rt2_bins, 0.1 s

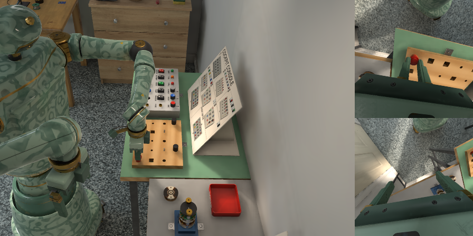R 424 -308 259, 0 0 -100, 0 100 0, 110. L 460 40 35, 0 1 -100, -28 96 1, 18. Base. Camera 763 -707 969, -15 72 -68, 96 26 5

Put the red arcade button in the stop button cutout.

0 128 128 128 128 128 128 0 128 129 133 128 128 128 255 128 128 128
